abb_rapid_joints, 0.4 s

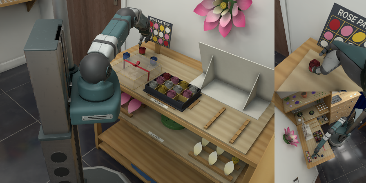R joints -64 71 48 18 30, 380 733 96, -21 26 -94, 76 65 1, 32, tips 15 15 124, 15 79 125, 6 44 74. Torso joints 636. Base. Camera 67 -822 859, 15 79 -59, 99 -15 5
MoveAbsJ [-64.2,71.5,48.5,18.4,30.0], vmax, fine, tool0;
g_MoveTo 31.7;
Set_thumb [14.8,14.7,123.8];
Set_index [15.1,79.2,124.8];
Set_middle [6.3,43.6,74.3];
Set_torso [635.7];
Set_base [0.0,0.0,0.0];

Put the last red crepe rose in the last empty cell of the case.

MoveAbsJ [-64.3,72.7,47.2,18.5,30.2], vmax, fine, tool0;
g_MoveTo 31.8;
Set_thumb [15.1,14.8,123.8];
Set_index [15.1,79.4,124.8];
Set_middle [6.4,43.7,73.8];
